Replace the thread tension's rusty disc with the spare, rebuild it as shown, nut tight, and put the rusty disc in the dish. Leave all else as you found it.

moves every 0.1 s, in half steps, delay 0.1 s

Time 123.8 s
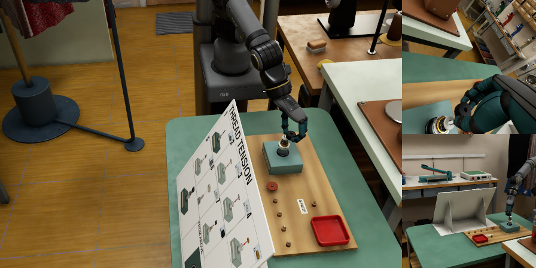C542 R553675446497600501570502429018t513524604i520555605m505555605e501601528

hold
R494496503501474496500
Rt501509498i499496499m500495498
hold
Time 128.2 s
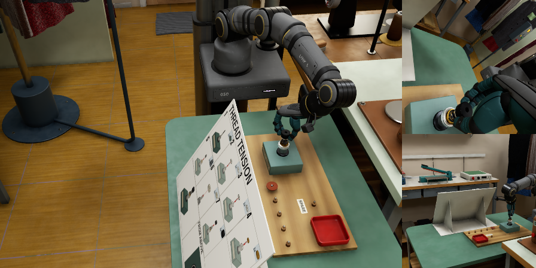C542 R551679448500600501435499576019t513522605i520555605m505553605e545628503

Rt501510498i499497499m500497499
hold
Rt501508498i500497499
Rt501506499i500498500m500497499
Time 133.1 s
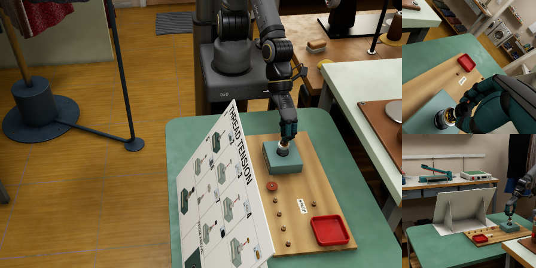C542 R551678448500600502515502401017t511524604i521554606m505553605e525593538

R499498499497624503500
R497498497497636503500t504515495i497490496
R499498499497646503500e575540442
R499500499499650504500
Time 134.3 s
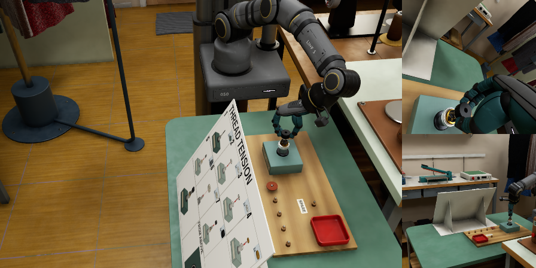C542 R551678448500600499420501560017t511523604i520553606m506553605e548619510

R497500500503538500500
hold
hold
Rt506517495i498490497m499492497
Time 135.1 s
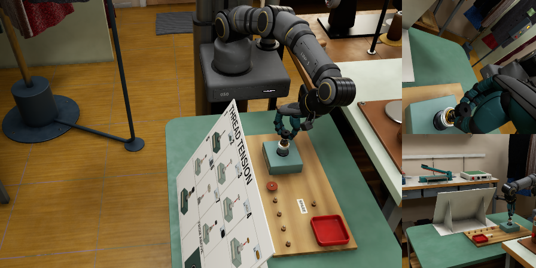C542 R551678448500600500437500577018t512523604i520554606m505553605e547627504

R498498496501482499500t499499500i500502500m500502500
R497498497500454500500t500498500i500502500m500502500
R499498499500420500500t500497500i500503500m500503500
R499498501500388500500t501496500i500505500m500505500
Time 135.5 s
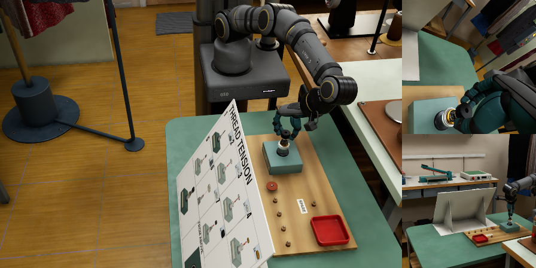C542 R551678448500600500426500568023t512521604i521557606m506557606e547626505

R499498501500370500500t501498500
R499498501500362500500i499502500e482398588
R499498501500360500500
R500498500499358499500
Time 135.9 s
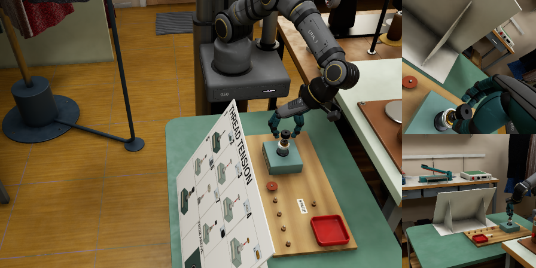C542 R550678448500600501400500507030t512518604i520561606m505561606e549612517

R501498501499358499500
R501500501499360499500
R500500503499360499500
R500500503499360499500
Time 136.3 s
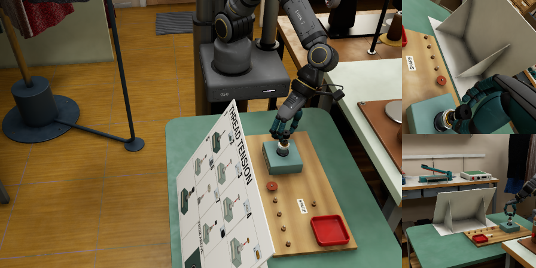C542 R551678448501600501423501436030t512518604i520561606m505561606e541599530

R500498503499360499500
R501498501499370499500
R499496499496386499500e441488516
R496496496496402499500
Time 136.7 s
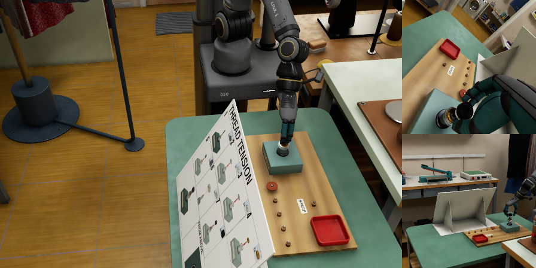C542 R551679449500600502486502401030t512518604i520561606m505561606e531593538

R494496494496410499500
R496496496497410497500
R497496494498410496500
R500494494498402496500
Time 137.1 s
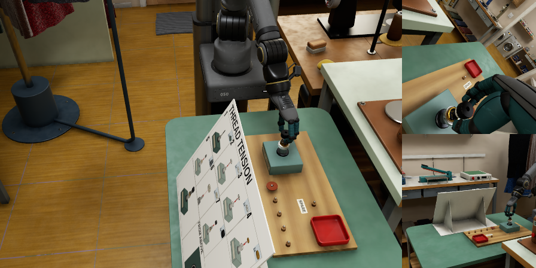C542 R551679449498600501536502407030t512518604i520561606m505561606e522593538

R501492493500388494500
R501492496498392493500
R500492494498424493500
hold
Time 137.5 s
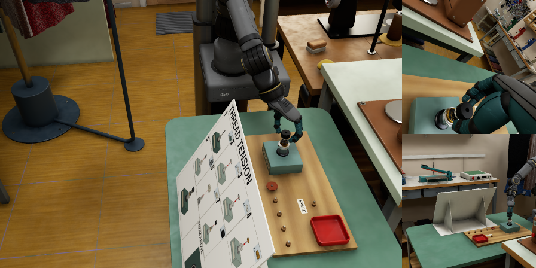C542 R551679448498600500580502440030t512518604i520561606m505561606e510597530

hold
hold
R499498499501498499500
hold
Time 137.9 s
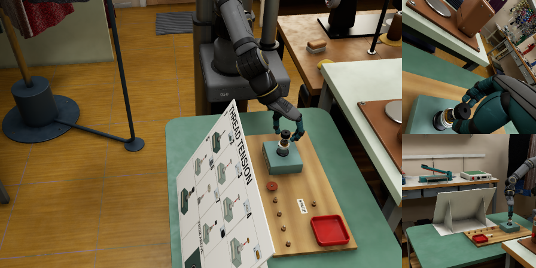C542 R551678448500600500586500449030t512518604i520561606m505561606e506600527

hold
R500500500
hold
hold
R501500501
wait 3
R500500500500502500500t500503500i500496500m500497500
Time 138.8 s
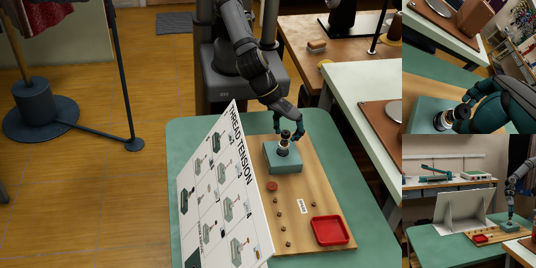C542 R551678448500600500586500450030t512518604i520561606m505561606e506600527

R500500500500504500500t500506500i500493500m500494500
R500500500500508500500
R500500500500512500500t501500500i500493499m500494499
R500500500500520500500t500499500i500493500m500494500
R499500499500532500500i500498500m500494500
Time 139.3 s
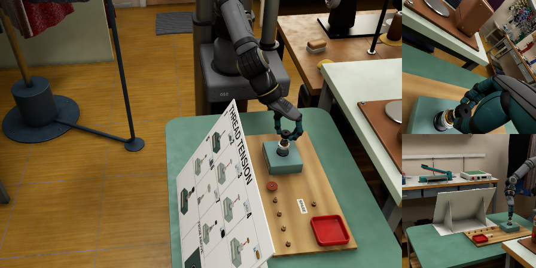C542 R551678448500600500585500447021t512521605i520554606m505555606e507599528

R497502500501564501500t501508499i500498499m500498499
R496504502501592501500t502515496i499495497m500497497
R496502502500606503500t502519494i499492497m499494496
R497498500499602501500t502516495
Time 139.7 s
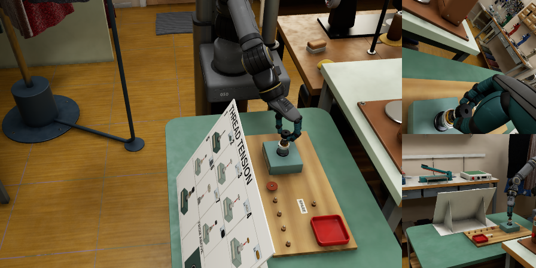C542 R551679448499600501567501426018t512522604i520553605m506554605e513596532

R499498499497596500500i498491497m499492497
R499498499497592497500
R499498499497592500500
R499498499497594500500
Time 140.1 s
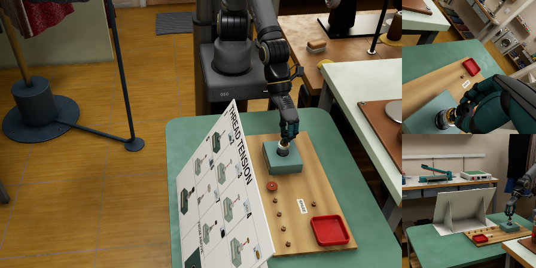C542 R551679448500600502519502402017t512524604i521553605m505554605e524593538

R496498499497606503500
R496498499497620503500
R496498499497630503500
R496498499497636503500
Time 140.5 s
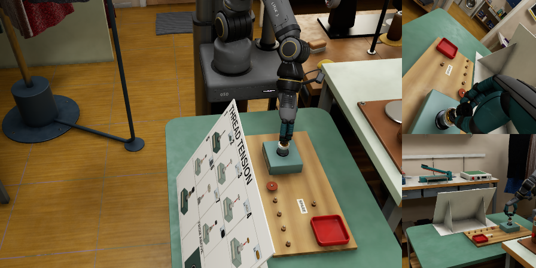C542 R551679448501600502466502406017t513524604i520553605m505554605e531594537

R497498500499638504500
R497498500499638504500e558560422
R499498501500638503500
R499498504500638503500
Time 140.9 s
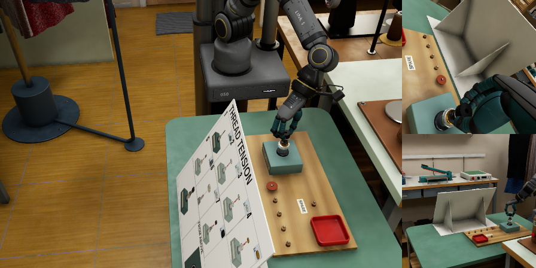C542 R551678448501600500412501453017t513523604i520552605m505553605e541600528

R499498504501638501500
R500500503501636501500
R500500503501636501500
R500498503501630501500
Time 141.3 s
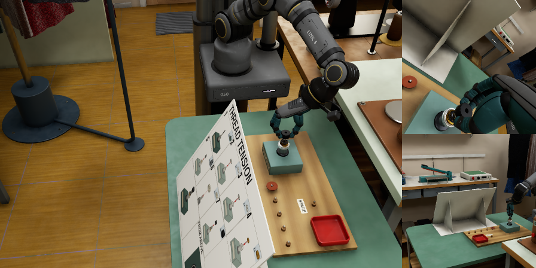C542 R551678448500600500401500517017t513523604i520552605m505553605e547613514

R500498503501598499500
R500498503501558499500
hold
hold
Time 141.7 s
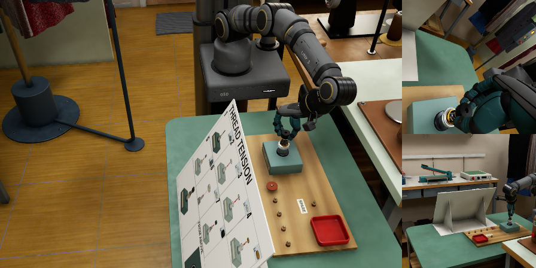C542 R551679448500600500434500575017t513523604i520553605m505553605e546626505

Rt500515496
hold
Rt500512497i499493498m500495498
R500498500500498500500t500505499i499497499m500498499
R500500500500494500500t501500500i500501500m500501500
R501498499500486500500t500499500i500501500m500501500
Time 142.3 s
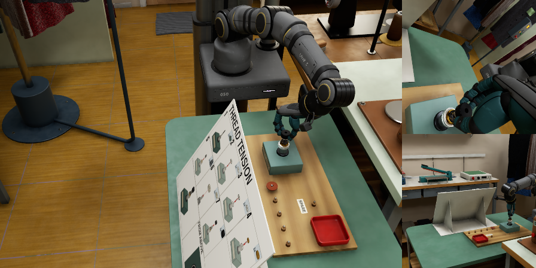C542 R551679448500600500437500578018t513522604i521553605m505553605e546627504

R501498499500474500500t500498500i500502500m500502500
R501498499500440500500t500498500i500502500m500502500
R499498499500402500500t500496500i500505500m500505500
R497498500500372500500t499497500i499506500m500506500
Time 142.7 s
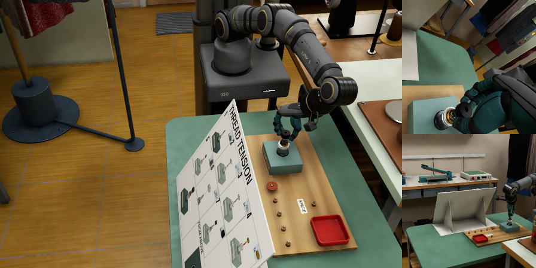C542 R551679448500600500428500569022t514521604i521556605m505556605e547625506

R497498500500356500500e487392589
R499498501500348500500i500502500m501502500
R499498501500346500500
R501498501500344500500i500499500
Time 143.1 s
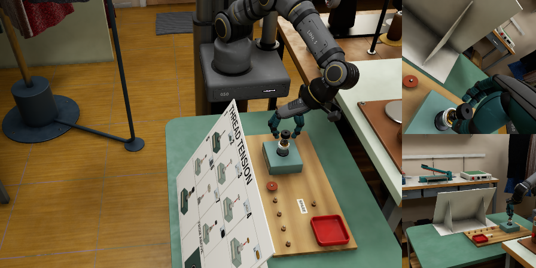C542 R551679448500600500400500505031t513518604i520562605m505561605e546610518

R501498501500346500500
R501498501499346499500
R500498503499348499500
R500498503499360499500
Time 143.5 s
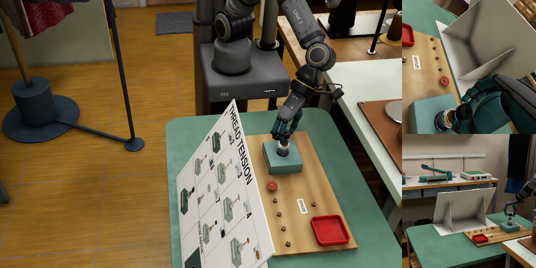C542 R551679448500600501422501438031t513518604i520561605m506561605e537597531

R500498503499374499500
R497498500499386499500e440488517
R497496497497396497500
R494496494496404499500
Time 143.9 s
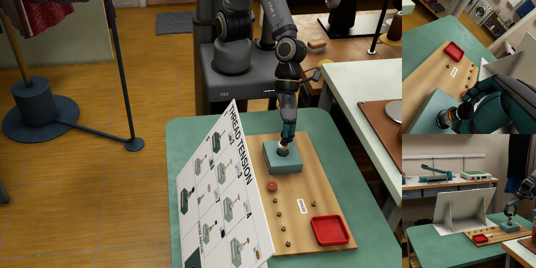C542 R552679449500600502486502401031t513518604i520561605m506561605e528593538

R496494493496408499500
R497496494497398497500e403522460
R500494494498380496500
R498490493498392493500
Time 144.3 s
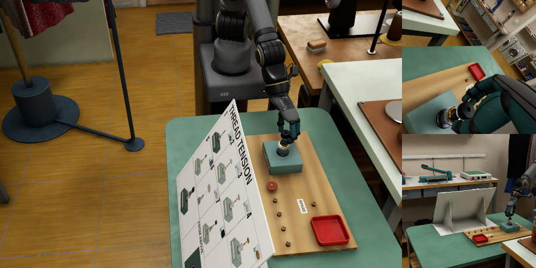C542 R551680449497600502544503410031t513518604i520561605m506561605e518594535

R497486494497426492500
hold
hold
hold
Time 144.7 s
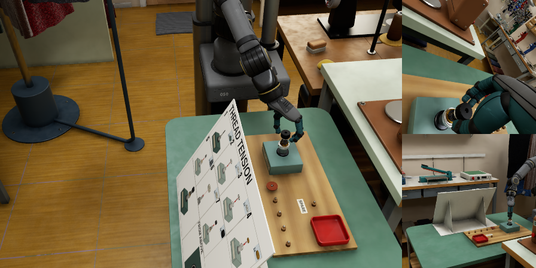C542 R551679448499600500580501440031t513518604i520561605m506561605e504599529

hold
Ri500499500
R500500497501502499500t500505500i500495500m500495500
R500500497501504499500i500495500
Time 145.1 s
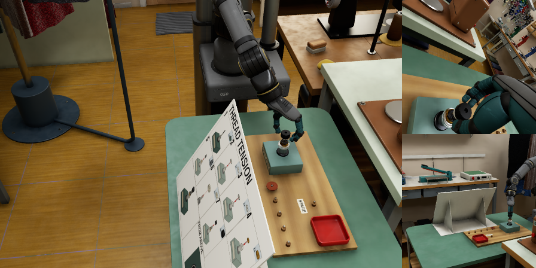C542 R551678448500600500581500441030t513518604i520560605m506561605e503600528

R501500499500508500500t500505500i500494500m500495500
R500500500500512500500t500499500i500494500m500495500
R500500500500520500500t500499500i500494500m500495500
R500500500500532500500i500499500m500495500
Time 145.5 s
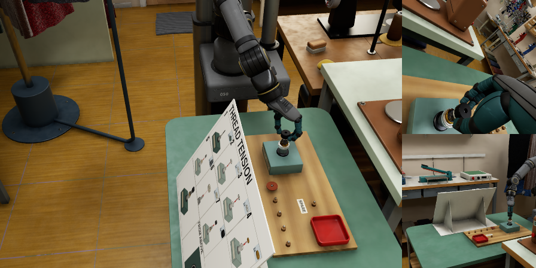C542 R551678448500600500578500437021t513520605i520554606m506555605e504599529

R499502501501556501500t500505499i500497499m500499499
R497502500501582501500t501512497i499495498m499497498
R497502500501598501500t501517496i498492497m499494497
R497498500500600500500t502516496i498491497m499492497
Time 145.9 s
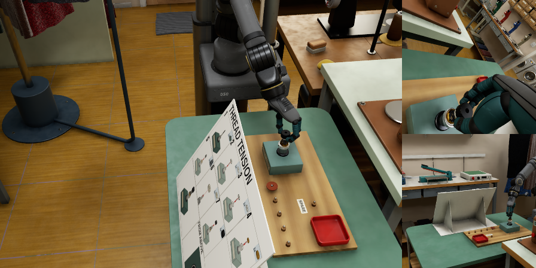C542 R551679448499600502555502417018t512522604i520553605m505554605e511596532

R497496500497598500500t502514496
R497496500497596500500
R497496500497604500500
R496496499496614502500
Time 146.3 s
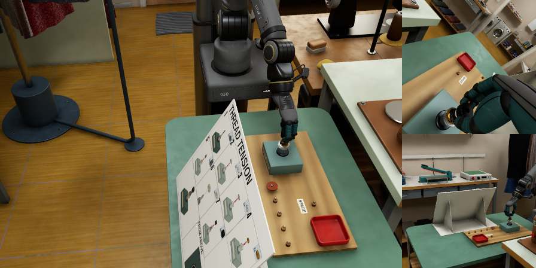C542 R551679448501600502506502400017t512524604i520553605m505554605e524593538

R496496499497626503500
R496496499496638504500
R496496499497646506500
R497498500499650504500
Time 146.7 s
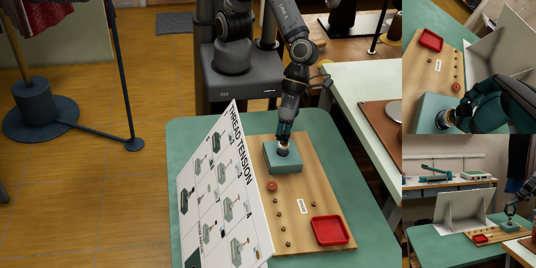C542 R551679448502600501443502418017t512523604i520553605m505553605e532595535

R499498501500650503500
R499498501500648503500e550580410
R500498503502648504500
R500498503503648503500
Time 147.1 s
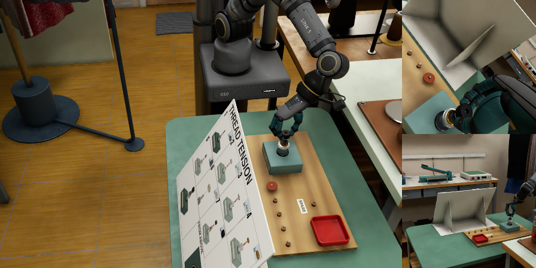C542 R551679448501600500401501485017t512522604i520552605m505553605e542604523

R500498503501650501500
R500498503503648500500
R500498503503616500500
R500498503503572500500
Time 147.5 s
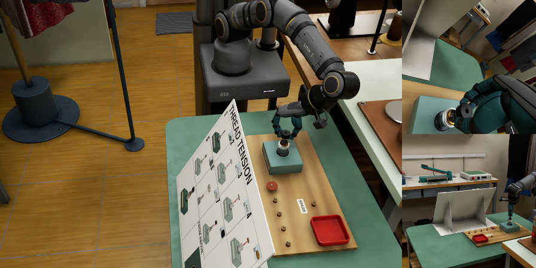C542 R551679448500600500421500561017t512523604i520552605m505553605e545620508

hold
hold
hold
hold
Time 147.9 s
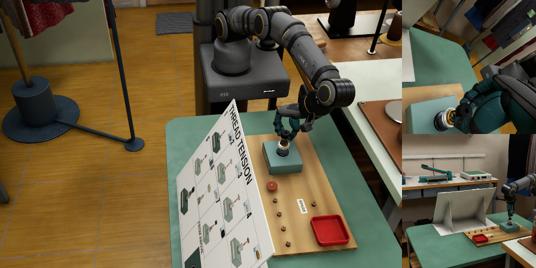C542 R551679448500600501436499577017t512522604i520552605m505553605e544627503

R500498500499498499500t501514497m500495498
R500498500499494499500t500506499i499496499m500498499
R501498499499486499500t500499500i500501500m500501500
R501496499499472499500i500501500
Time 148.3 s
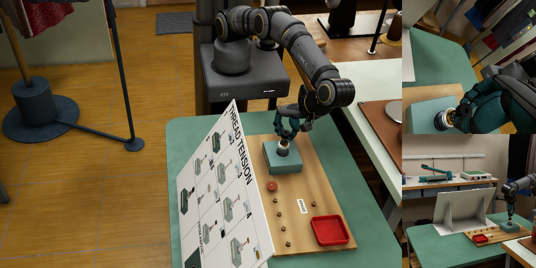C542 R551679448500600500436500577018t512522604i520553606m505553605e544627504

R501498499499436499500t500498500i500501500m500501500
R500498500499398499500t500498500i500501500m500502500
R499498499500370500500t500496500i500503500m500503500
R499498499499356501500t500497500i499506499m500506499e482396585
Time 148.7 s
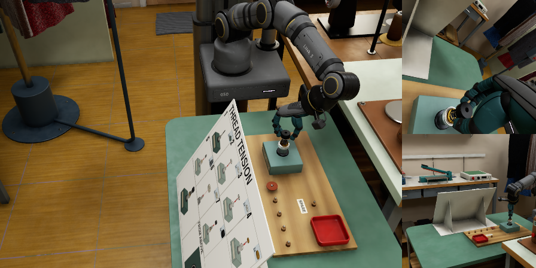C542 R551679448501600500413501550023t513520604i520556606m504556605e546621508

R497498500499350501500i499506499m501505500
R499498501499348501500i500503500m501503500
R500498503499348501500
R500498503499348501500
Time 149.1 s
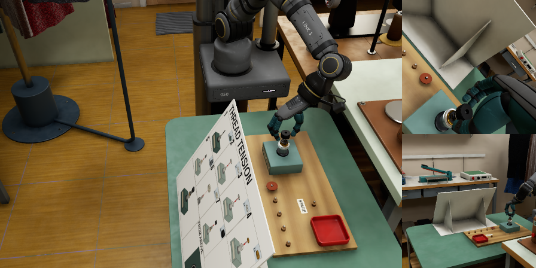C542 R551679448501600500404501473031t512518604i520561605m505561605e542605521

R500498503500348500500
R500498503499350499500
R500498503499360499500
R499498501499372499500
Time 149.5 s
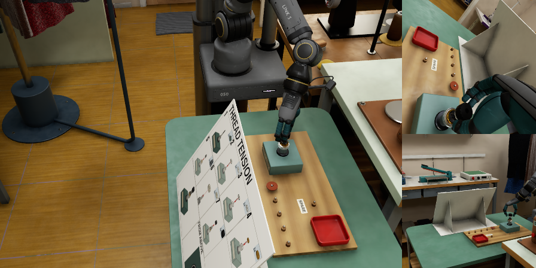C542 R551679448501600501454501411031t512518604i520561606m505561605e533595534

R500498500497384500500e444490518
R497496497496396499500
R494496494496404499500
R496496493497406497500
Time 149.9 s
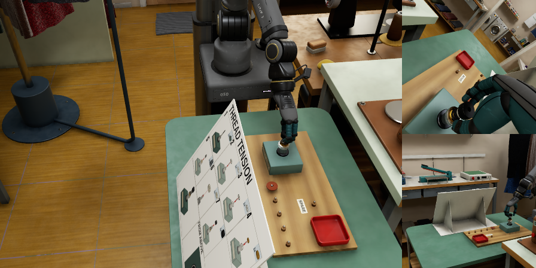C542 R551679449499600502515502401031t512518604i520561606m505561605e524593538

R498496493497392497500e384530453
R500492494497382494500
R498486493497404492500
hold
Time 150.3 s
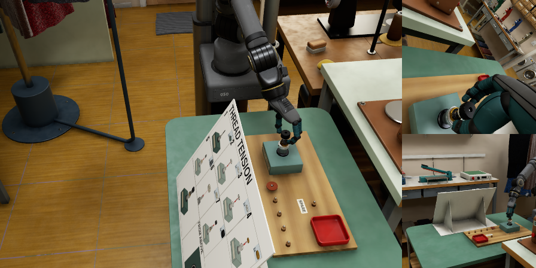C542 R551680449498600501566502425031t512518604i520561606m505561605e510596532

hold
hold
hold
hold
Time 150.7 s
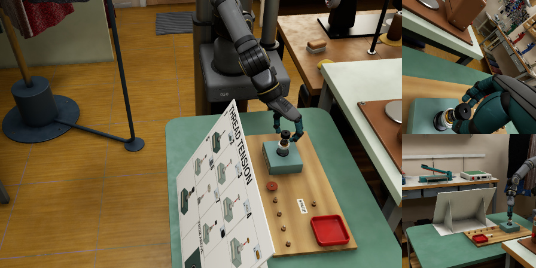C542 R551678448501600500578499438031t512518604i520561606m505561605e501600529

R500500500500502500500t500503500i500496500m500497500
R500500500501504501500t500505500i500494500m500495500
R500500500501508501500t500505500i500494500m500495500
R500500500501510501500t500504500i500494500m500495500
R500500500500518500500t500499500i500494500m500495500
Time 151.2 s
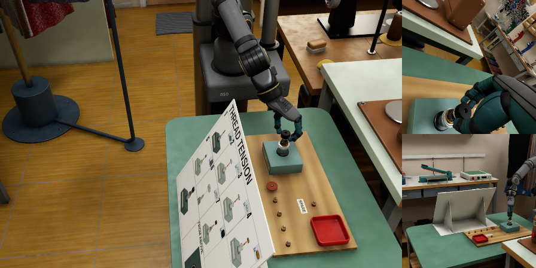C542 R551678448500600500577500436022t513521604i520556606m505557605e502600529

R499500499500532500500i500497500m500495500
R499502499501556501500t501505499i499497499m500499499
R497504500501580501500t501511498i499494498m500497498
R497502500500594503500t502517496i498492497m499494497
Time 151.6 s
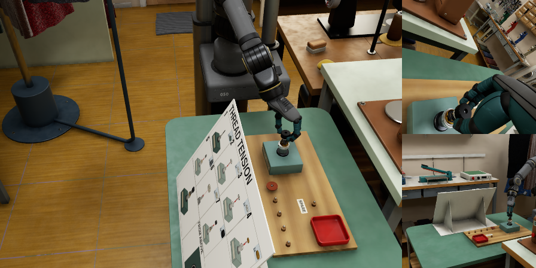C542 R551679448500600501567501425020t512521604i520553606m506554606e506597531

R497498500499598501500i498491497m499493497
R497496500497596500500
R497496500497598500500
R497496500497608500500
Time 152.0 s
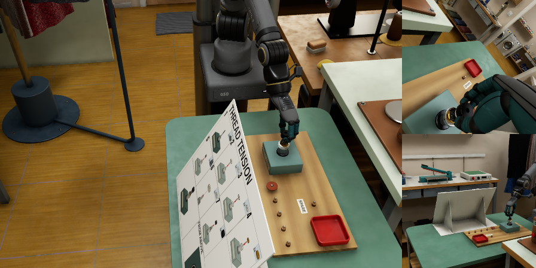C542 R551679448499600502522502403017t512524604i520553606m505554605e522593537

R496496499496620502500
R496498499497634503500
R496498499496642504500
R496498499497648506500
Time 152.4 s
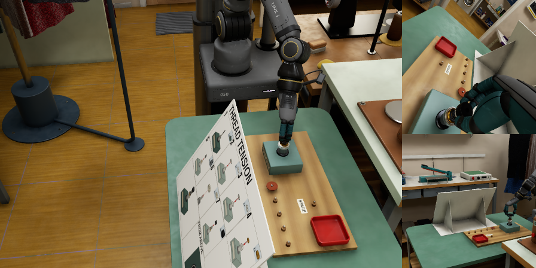C542 R551679448501600502472503404017t512524604i520554606m505554605e530594536

R497498500499648504500
R499498501499648504500
R497498503500648503500
R499498501500648503500t501515495e537592409
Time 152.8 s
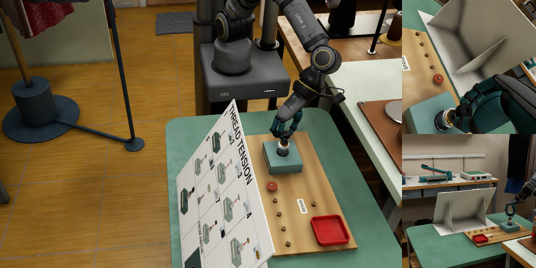C542 R551679448501600500408501462017t513523605i520552606m505553604e539602524

R500498503501646501500
R500500503501646501500
R500498503503642500500
R500498503503606500500
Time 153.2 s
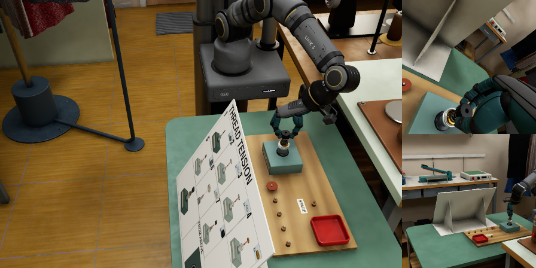C542 R551679448500600499408500540017t512523604i520553606m505553605e544616510

R500498503503562500500
hold
hold
hold
